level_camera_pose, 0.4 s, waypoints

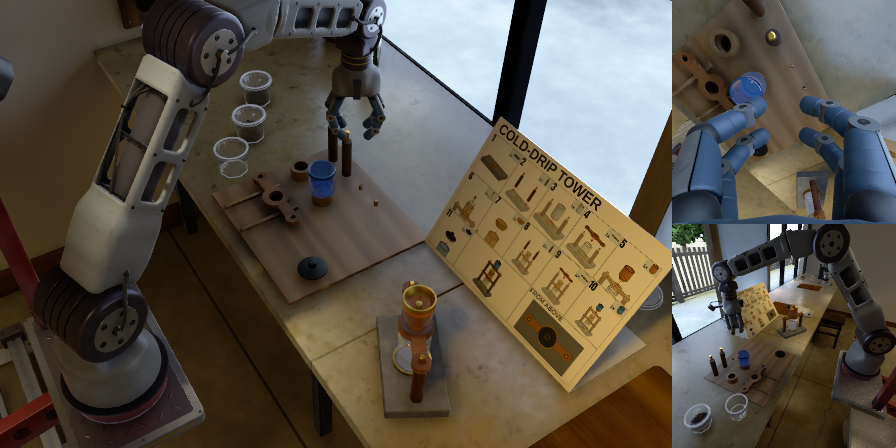R 35 886 1145, -1 100 -1, 100 1 1, 31, tips 19 -24 147, 18 24 146, -18 24 146, -18 -24 147. Base. Camera 1089, 0 71 70, 100 0 0
R509721536499600499600501501031t500500500i500500500m500500500r500500500 B500500500

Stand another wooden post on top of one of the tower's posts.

R505731552499600500600501501032r500500499
